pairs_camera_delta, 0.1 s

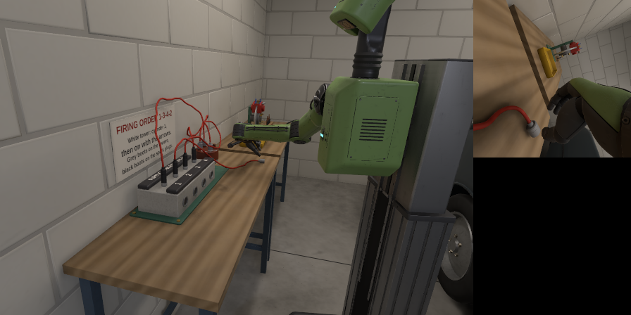R 115 -30 1524, 57 71 42, 1 -52 86, 34, tips 15 23 124, 23 71 125, 6 72 125, -10 40 66. Base. Camera 516, 3 -95 -32

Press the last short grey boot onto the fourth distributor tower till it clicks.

position x=+9 y=+5 z=-7 rotation rx=-2.0 ry=+6.6 rz=+2.1 grip=-1 thumb thumb_x=+0 thumb_y=+0 thumb_z=+0 index index_x=+0 index_y=+1 index_z=+0 middle middle_x=+0 middle_y=+0 middle_z=+0 ring ring_x=+0 ring_y=+0 ring_z=+0 | base forward=+0 left=+0 turn_left=+0.0
